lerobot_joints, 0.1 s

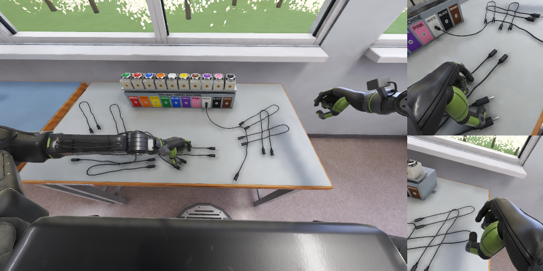R joints 98 93 -98 107 92 -42 30, 468 -409 191, 14 40 -90, 98 -17 8, 13, tips 18 27 106, 17 66 108, 6 44 74, -10 40 66, -22 39 59. L joints 73 57 -109 123 41 -28 68, 354 89 8, -23 -36 -91, -87 49 3, 40, tips 15 -9 116, 15 -84 117, 6 -43 74, -10 -40 67, -21 -39 60. Torso joints 451. Base. Head 1 56. Camera 93 0 559, 56 1 -83, 2 -100 0
{"right_j1.pos": 97.8, "right_j2.pos": 92.5, "right_j3.pos": -98.5, "right_j4.pos": 107.1, "right_j5.pos": 92.5, "right_j6.pos": -41.8, "right_j7.pos": 30.4, "right_grip.pos": 13, "right_thumb_x.pos": 17.5, "right_thumb_y.pos": 27.5, "right_thumb_z.pos": 106.3, "right_index_x.pos": 17.4, "right_index_y.pos": 66.4, "right_index_z.pos": 107.6, "right_middle_x.pos": 6.4, "right_middle_y.pos": 43.6, "right_middle_z.pos": 74.3, "right_ring_x.pos": -9.6, "right_ring_y.pos": 40.0, "right_ring_z.pos": 65.8, "right_little_x.pos": -21.5, "right_little_y.pos": 39.4, "right_little_z.pos": 59.1, "left_j1.pos": 73.2, "left_j2.pos": 56.9, "left_j3.pos": -109.4, "left_j4.pos": 123.4, "left_j5.pos": 41.5, "left_j6.pos": -28.4, "left_j7.pos": 68.0, "left_grip.pos": 41, "left_thumb_x.pos": 14.8, "left_thumb_y.pos": -8.9, "left_thumb_z.pos": 115.7, "left_index_x.pos": 15.1, "left_index_y.pos": -83.9, "left_index_z.pos": 116.7, "left_middle_x.pos": 6.1, "left_middle_y.pos": -43.2, "left_middle_z.pos": 74.0, "left_ring_x.pos": -9.7, "left_ring_y.pos": -40.3, "left_ring_z.pos": 66.6, "left_little_x.pos": -21.2, "left_little_y.pos": -39.2, "left_little_z.pos": 59.7, "t1.pos": 451.1, "forward.pos": 0.0, "left.pos": 0.0, "turn_left.pos": 0.0, "pan.pos": 1.2, "tilt.pos": 55.6}

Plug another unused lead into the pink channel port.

{"right_j1.pos": 97.8, "right_j2.pos": 92.5, "right_j3.pos": -98.5, "right_j4.pos": 107.1, "right_j5.pos": 92.5, "right_j6.pos": -41.8, "right_j7.pos": 30.4, "right_grip.pos": 13, "right_thumb_x.pos": 17.6, "right_thumb_y.pos": 27.3, "right_thumb_z.pos": 106.3, "right_index_x.pos": 17.3, "right_index_y.pos": 67.0, "right_index_z.pos": 107.3, "right_middle_x.pos": 6.4, "right_middle_y.pos": 43.7, "right_middle_z.pos": 74.5, "right_ring_x.pos": -9.6, "right_ring_y.pos": 39.9, "right_ring_z.pos": 65.8, "right_little_x.pos": -21.3, "right_little_y.pos": 39.4, "right_little_z.pos": 58.5, "left_j1.pos": 73.0, "left_j2.pos": 56.5, "left_j3.pos": -109.4, "left_j4.pos": 123.0, "left_j5.pos": 41.4, "left_j6.pos": -28.4, "left_j7.pos": 68.1, "left_grip.pos": 40, "left_thumb_x.pos": 15.3, "left_thumb_y.pos": -11.0, "left_thumb_z.pos": 113.2, "left_index_x.pos": 15.3, "left_index_y.pos": -81.4, "left_index_z.pos": 112.3, "left_middle_x.pos": 6.3, "left_middle_y.pos": -43.1, "left_middle_z.pos": 74.6, "left_ring_x.pos": -9.8, "left_ring_y.pos": -40.4, "left_ring_z.pos": 66.4, "left_little_x.pos": -20.7, "left_little_y.pos": -39.3, "left_little_z.pos": 59.3, "t1.pos": 451.1, "forward.pos": 0.0, "left.pos": -0.1, "turn_left.pos": 0.0, "pan.pos": 1.2, "tilt.pos": 55.5}
